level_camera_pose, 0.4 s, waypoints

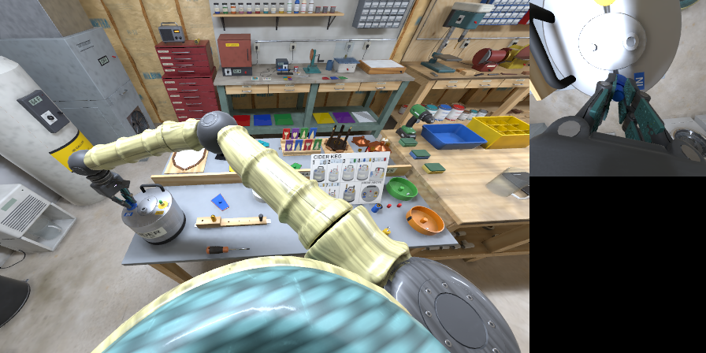R -594 638 429, -1 100 0, -35 0 -94, 15. Base. Head -20 48. Camera 868, 0 74 67, 100 0 0
R351660357499600500465500406015 B500500500 E500500

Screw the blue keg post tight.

R352660357500600501414500450009 E501500
